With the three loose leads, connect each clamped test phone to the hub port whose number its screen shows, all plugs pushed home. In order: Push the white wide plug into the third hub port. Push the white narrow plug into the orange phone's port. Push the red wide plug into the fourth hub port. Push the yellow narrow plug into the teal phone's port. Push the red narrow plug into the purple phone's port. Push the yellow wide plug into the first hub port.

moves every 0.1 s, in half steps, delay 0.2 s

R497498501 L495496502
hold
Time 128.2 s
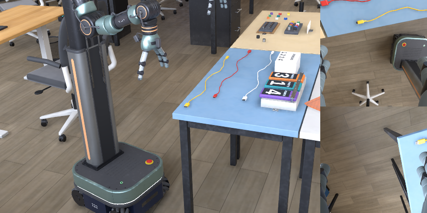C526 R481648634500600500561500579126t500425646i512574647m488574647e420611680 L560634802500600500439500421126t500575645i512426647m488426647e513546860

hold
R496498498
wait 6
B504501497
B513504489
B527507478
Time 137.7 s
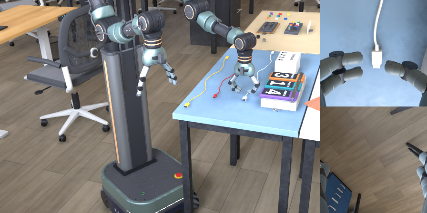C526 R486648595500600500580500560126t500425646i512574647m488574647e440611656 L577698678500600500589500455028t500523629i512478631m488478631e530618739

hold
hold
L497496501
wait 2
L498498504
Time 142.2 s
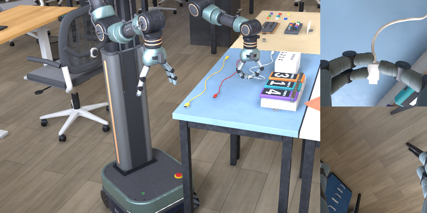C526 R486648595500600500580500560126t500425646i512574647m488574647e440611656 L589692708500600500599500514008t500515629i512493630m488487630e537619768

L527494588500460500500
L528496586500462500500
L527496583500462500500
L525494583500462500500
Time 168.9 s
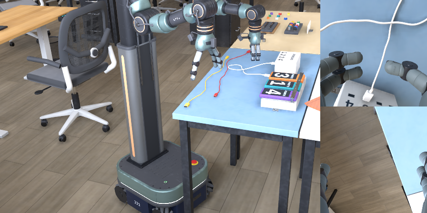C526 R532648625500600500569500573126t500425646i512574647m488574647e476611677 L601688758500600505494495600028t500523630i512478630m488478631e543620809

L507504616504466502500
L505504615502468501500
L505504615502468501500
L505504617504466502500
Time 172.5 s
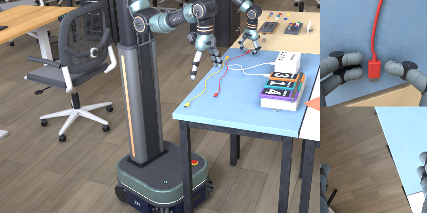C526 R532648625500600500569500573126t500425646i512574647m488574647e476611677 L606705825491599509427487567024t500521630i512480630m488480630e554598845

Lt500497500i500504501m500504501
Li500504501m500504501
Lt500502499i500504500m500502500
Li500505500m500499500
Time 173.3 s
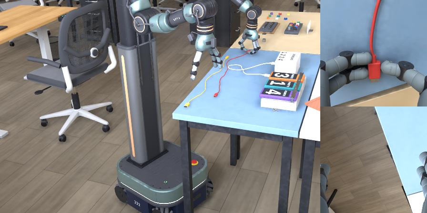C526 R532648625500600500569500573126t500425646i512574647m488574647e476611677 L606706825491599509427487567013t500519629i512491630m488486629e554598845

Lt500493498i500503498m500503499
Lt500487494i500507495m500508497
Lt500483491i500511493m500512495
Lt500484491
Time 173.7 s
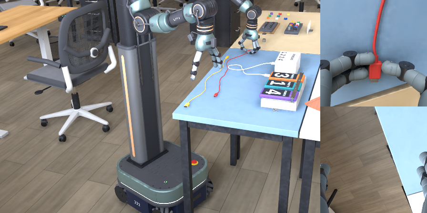C526 R532648625500600500569500573126t500425646i512574647m488574647e476611677 L606706825491599509427487567010t500517629i512493630m488486629e554598845

hold
Li500512493m500512494
L498496499m500513494
L500482500500504500500
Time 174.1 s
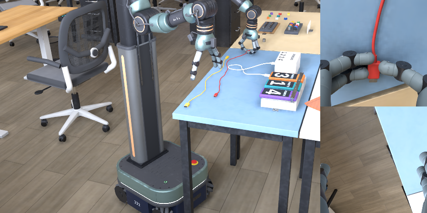C526 R532648625500600500569500573126t500425646i512574647m488574647e476611677 L606706825491599509427487567008t500515629i512493630m488486630e554598845

L499466497500510500500
L497448483500520500500t500484491i500514492
L495438464498530499500
L494446438498538499500
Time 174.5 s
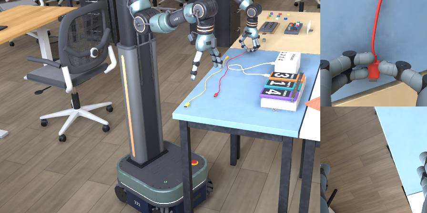C526 R532647625500600500569500573126t500425646i512574647m488574647e476611677 L606700824491599509432487572008t500515629i512493631m488486631e555593849

L493462415497540501500
L493476402499538502500t500484490m500515492
L494484400500538500500
L493490397498538499500
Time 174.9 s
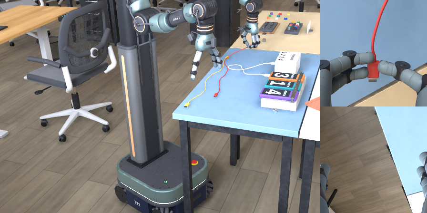C526 R532647625500600500569500573126t500425646i512574647m488574647e476611677 L605692809494599510453488588008t500514629i512492632m488486631e555595847

L493494402497538501500
L492494399499538502500
L493494402500538500500
L493494402498536499500
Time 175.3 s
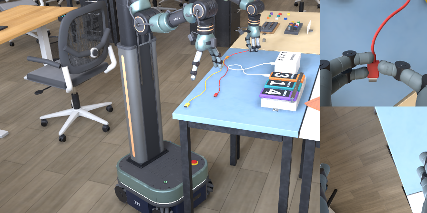C526 R532647625500600500569500573126t500425646i512574647m488574647e476611677 L604690788496599511479488597008t500514629i512492632m488486631e550609833

L493494402497538501500
L496494401499538502500
L499498402500538500500
L508506404500538500500
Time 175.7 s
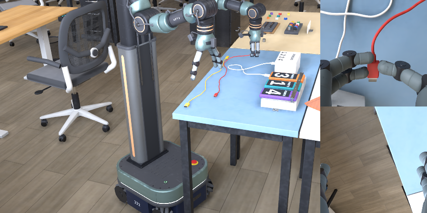C526 R532648625500600500569500573126t500425646i512574647m488574647e476611677 L603690767498599511506489599008t500514629i512492632m488486631e546618814

L516512410500538500500
L532520436498536499500
L546526460497536501500
L547518480498526499500i500516490
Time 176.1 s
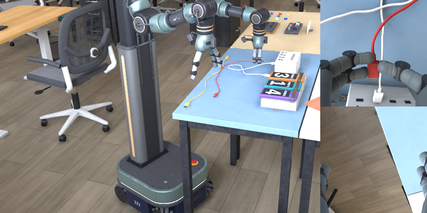C526 R532648625500600500569500573126t500425646i512574647m488574647e476611677 L607692749501599511532489594008t500514629i512492632m488486631e547621794

L537506487500512500500
L518500495500504500500
hold
L497498501
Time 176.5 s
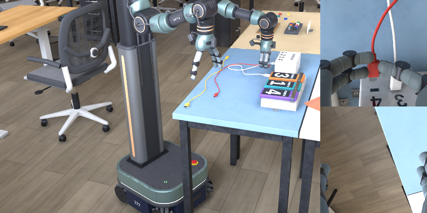C526 R532648625500600500569500573126t500425646i512574647m488574647e476611677 L615695746501599511543490590008t500514630i512492633m488486631e553619788

hold
L500498500501500498500
L503496499509498495500
L505494498517494492500
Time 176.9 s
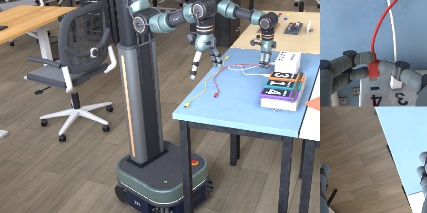C526 R532648625500600500569500573126t500425646i512574647m488574647e476611677 L615695746502599511544490589008t500515630i512492633m488486631e553619788

L508492497521494492500
L508494497513496495500
L508494497
L508498497
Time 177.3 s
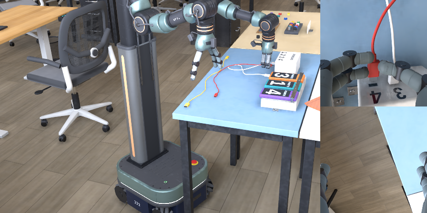C526 R532648625500600500569500573126t500425646i512574647m488574647e476611677 L617694745506597522540478589008t500515630i512492633m488486631e554618782

L510498498
L508498497
L509496495
L511496494
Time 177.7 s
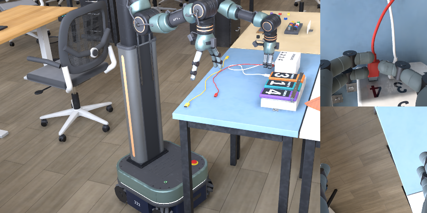C526 R532647625500600500569500573126t500425646i512574647m488574647e476611677 L619694745505597522540478589008t500515630i512493633m488487631e556617781

L514494493
L517494492
L519494491
L519494493t500482488i500516489m500515492
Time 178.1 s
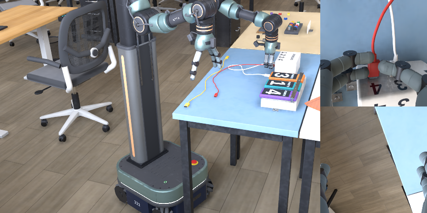C526 R531647625500600500569500573126t500425646i512574647m488574647e476611677 L620694744505597522540477589008t500515630i512493633m488487631e557616779

L521494492
L525494490
L529492489
L533492487
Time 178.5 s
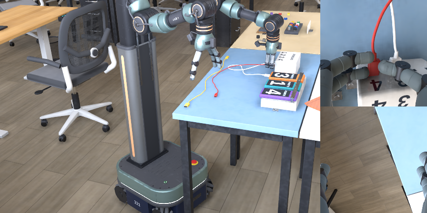C526 R531647625500600500569500573126t500425646i512574647m488574647e476611677 L621694744504597523540477589008t500515630i512493633m488487631e559615778

L535492486
L503502499500500500500
hold
hold
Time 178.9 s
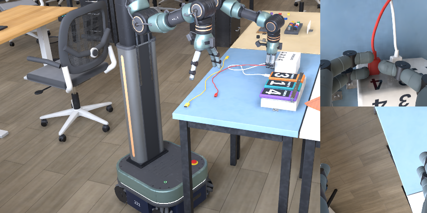C526 R531647625500600500569500573126t500425646i512574647m488574647e476611677 L621694743505597523540477589008t500515631i512492634m488487631e559615777

hold
hold
hold
L504500500
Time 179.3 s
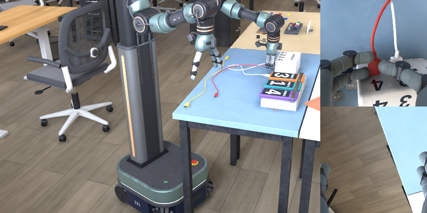C526 R532647625500600500569500573126t500425646i512574647m488574647e476611677 L621694743504597523540477589008t500515631i512492633m488487631e559615778

L502500501
hold
hold
hold
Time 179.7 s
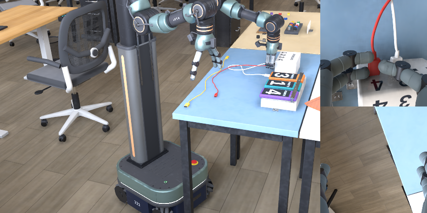C526 R532648625500600500569500573126t500425646i512574647m488574647e476611677 L621694743504597523540477589008t500515631i512492633m488487631e559616778

L496500503
L493500506
Lt500483489i500515489m500513493
Lt500485491i500514491m500511495
Lt500484490i500515490m500512494
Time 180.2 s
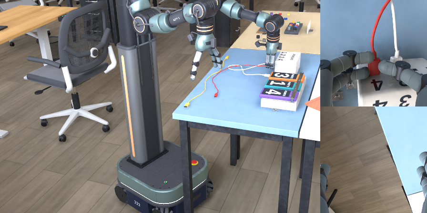C526 R532648625500600500569500573126t500425646i512574647m488574647e476611677 L621694743504597523540477589008t500515631i512492633m488487631e558616778

Lt500482488i500516489m500514493
Lt500482487
hold
L495500502t500484487i500504497
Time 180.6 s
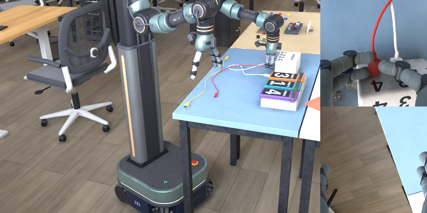C526 R532648625500600500569500573126t500425646i512574647m488574647e476612677 L620694744504597523540477589002t500514631i512503626m488486631e558616779

Lt500492495i500501500m500508497
Lt500501500i500499501m500501500
Lt500502500i500497500m500499500
Lt500503500i500496500m500497500
Lt500504500i500495500m500495500
Lt500507499i500485502m500491500
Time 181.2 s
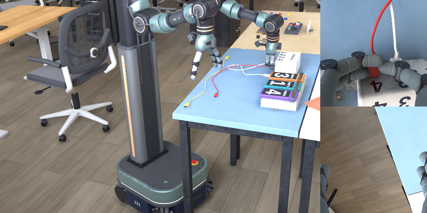C526 R532648625500600500569500573126t500425646i512574647m488574647e476612677 L620694744504597523540477589004t500515631i512502626m488486631e558616779

Li500481503
Li500484503m500497499
Lt500501499i500490502m500501499
hold
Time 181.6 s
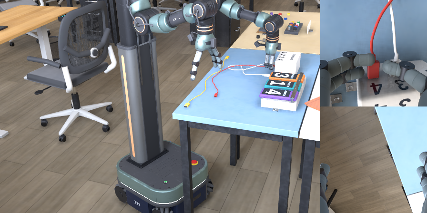C526 R532648625500600500569500573126t500425646i512574647m488574647e476611677 L620695744504597523540477589022t500522631i512487628m488478631e558616779

Lt500499499i500498501m500501500
Lt500499500i500499501
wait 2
L496486503
L494470504
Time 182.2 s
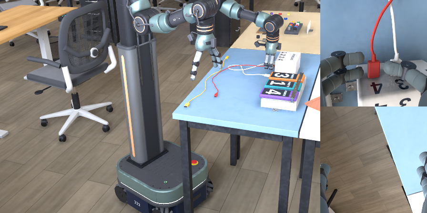C526 R532648625500600500569500573126t500425646i512574647m488574647e476611677 L620694744504597523540477589025t500521630i512480631m488480630e558616779

L479458512498490499500
L461458522496476500500
L447468537495466502500
L446484550495462502500
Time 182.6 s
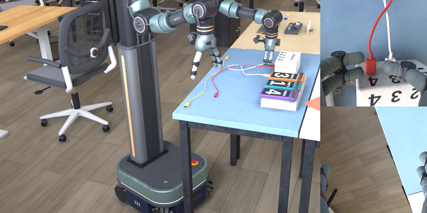C526 R532648625500600500569500573126t500425646i512574647m488574647e476611677 L616688746502598522533479592025t500521630i512480631m488480630e554618784

L448496559496460500500
L453502562494460499500
L455504563494460499500
L456506565494460499500
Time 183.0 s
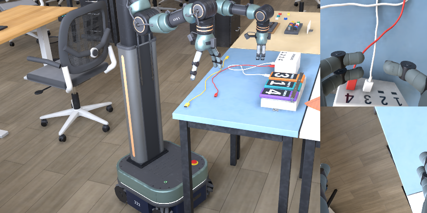C526 R532648625500600500569500573126t500425646i512574647m488574647e476611677 L606686757497598518507483598025t500521630i512480631m488480630e548620799

L458506566494460499500
L457506568495460497500
L458506566495462497500
L456506565495462497500
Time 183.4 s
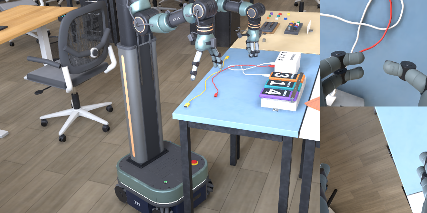C526 R532648625500600500569500573126t500425646i512574647m488574647e476611677 L597687770494599512479487597024t500521630i512480631m488480630e543618818

L459506565495462497500
L458506566495460497500
L457506568495460496500
L456506565495460496500
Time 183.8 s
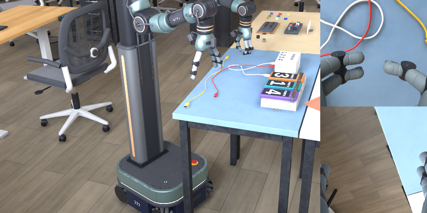C526 R532648625500600500569500573126t500425646i512574647m488574647e476611677 L588689783494600506453491588024t500521630i512480631m488480630e541609836

L456508565495460496500
L457508564498462495500
L458512566498460495500
L458516562496460494500
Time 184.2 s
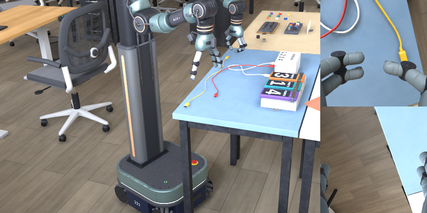C526 R532647625500600500569500573126t500425646i512574647m488574647e476611677 L580691797496600502430495571024t500521630i512480631m488480630e539596852

L464526554498464495500
L474534536498468495500
L487528518499478497500
L493514506
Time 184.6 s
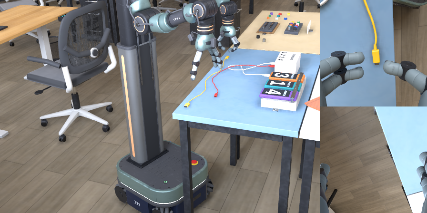C526 R532647625500600500569500573126t500425646i512574647m488574647e476611677 L573697808500600500413500549024t500521630i512480631m488480630e536589858

L498502499
hold
hold
L501510498
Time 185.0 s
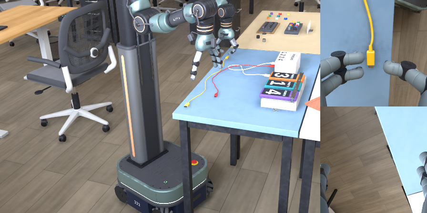C526 R532648625500600500569500573126t500425646i512574647m488574647e476611677 L573698808500600500412500548024t500521630i512480631m488480630e534591857

L504528495501500498500
L505538494
L503534495
L499522497
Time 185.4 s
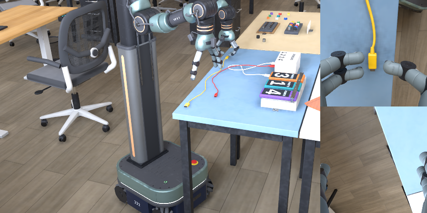C526 R532647625500600500569500573126t500425646i512574647m488574647e476611677 L574703807500600500412500548024t500521630i512480631m488480630e531596853

hold
hold
hold
Lt500495500i500505500m500505500
hold
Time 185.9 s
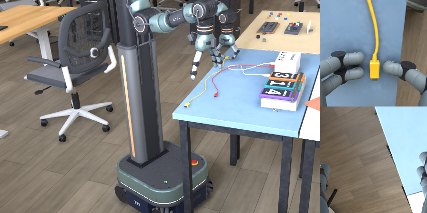C526 R532648625500600500569500573126t500425646i512574647m488574647e476611677 L574706807500600500412500548024t500521629i512480630m488480630e530598851

hold
Lt500497500i500505500m500505500
hold
Lt500497500i500504500m500504500
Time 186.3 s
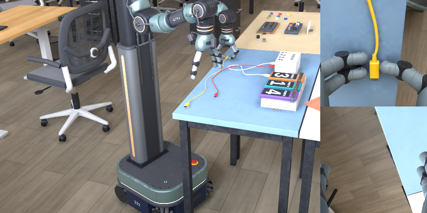C526 R532648625500600500569500573126t500425646i512574647m488574647e476611677 L574706807500600500412500548014t500516629i512485630m488485630e530598851

Lt500497500i500504500m500505500
Lt500501500i500504500m500500501
Lt500501500i500499500
Lt500494496i500504497m500505497
